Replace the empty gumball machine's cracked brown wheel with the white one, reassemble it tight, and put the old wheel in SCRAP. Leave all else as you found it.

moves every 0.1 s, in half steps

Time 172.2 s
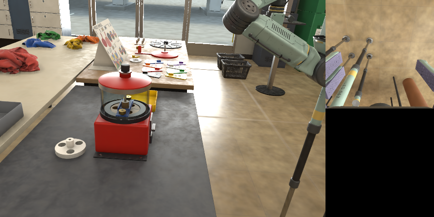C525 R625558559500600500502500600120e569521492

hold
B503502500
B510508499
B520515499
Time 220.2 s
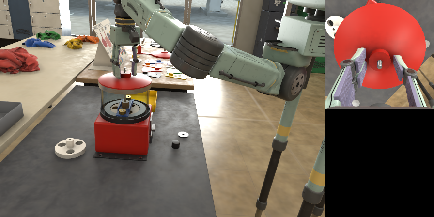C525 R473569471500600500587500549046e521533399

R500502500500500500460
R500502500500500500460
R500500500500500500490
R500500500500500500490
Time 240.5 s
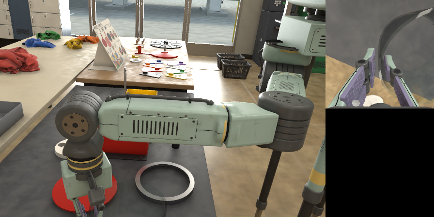C525 R470614354502600500589498545020e559555362

R500484500
R500468500
R500446500
R499432502500500500507
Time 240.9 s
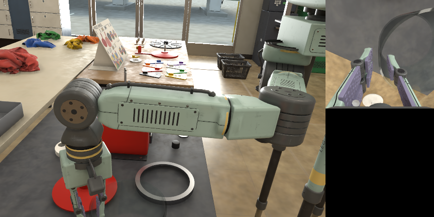C525 R470606354501600500589498545026e559552363

R494430515500502500500e495460509
R491442533500506500500
R484452563500514500500
R480458586500524500500
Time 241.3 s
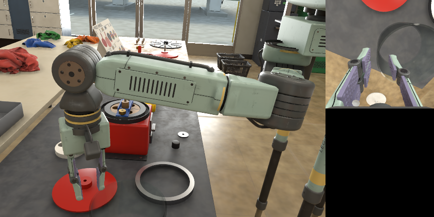C525 R468595363501600500592499539033e557545364

R476468607500538500500e470484516
R475478615500552500500e467484519
R475486615500562500500e459490523
R474488618503572499500e456498526
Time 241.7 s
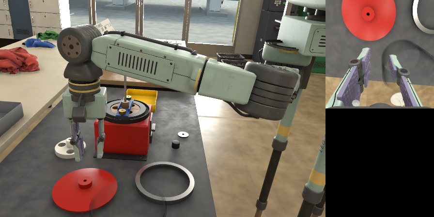C525 R463590384501600499600499508033e551542368

R474490617503576499500e452500529
R476490611500578500500e454496531
R474490612500578500500e449496538
R475488610502576501500e448500540
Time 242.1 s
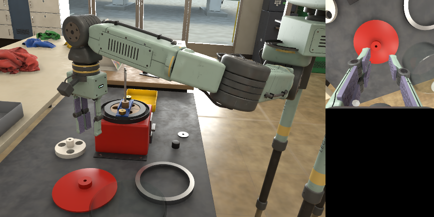C525 R457588410501600499585498448033e540542375

R474488612502576501500e447502544
R478488614502578501500e447500548
R483490611502576501500e448498551
R485488616502578501500e449500555
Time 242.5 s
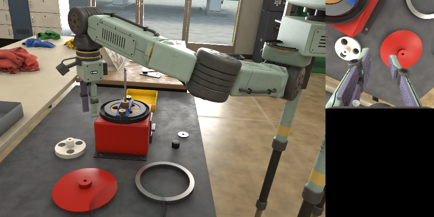C525 R453585434501600499545499411033e529542385

R492488615499578502500e453500555
R503490615500578500500e460496553
R518490614502578501500
R530488610502574501500
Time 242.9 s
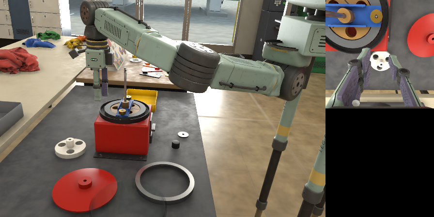C525 R455583458500600499490499400033e520541397

R545488605502568501500e477498536
R558492600500560500500e481496533
R567500592501548498500e485498527
R565510583501534498500
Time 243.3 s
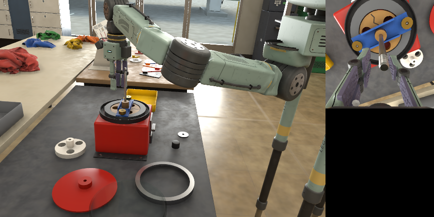C525 R466582476500600499455499411033e516541404

R552524565503520499500
R538536547502510501500
R518542524501504498500
R507536509
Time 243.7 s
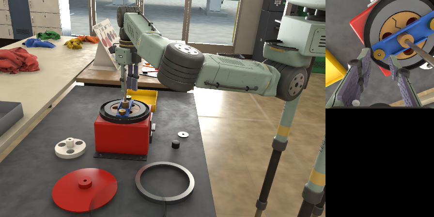C525 R474589486500600500445500416033e514544407

R502522501
R500508500
hold
hold
R498504499
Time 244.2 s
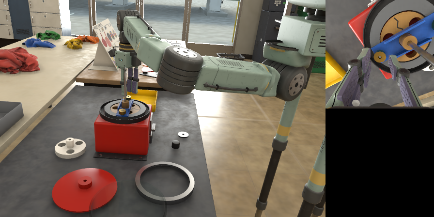C525 R474591486500600500446500416033e513546407

R497508501e500498500
R497512501e500500500
R500516500e501504496
R500516500
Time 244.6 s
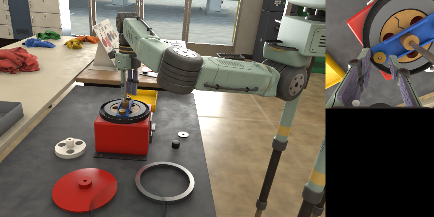C525 R474594487500600500446500416033e513547407

R500512500500500500467
R500508500
hold
R500502500
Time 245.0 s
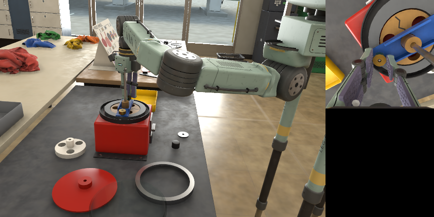C525 R474595486500600500446500416024e513548406

R500502500500492500500
R500502500500454500500
R500502500500414500500e503488497
R500502500500390500500
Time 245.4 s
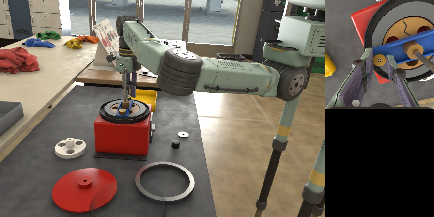C525 R474595486500600500473500404023e513547406

R500500500500386500500e505480498
R500500500500388500500
R500500500500388500500e504480500
R500500500500386500500
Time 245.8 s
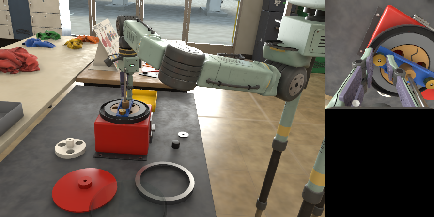C525 R474595486500600500551500414023e514543406

R500500500500396500500e504480500
R500500500500436500500
R500500500500482500510
R500500500500540500506
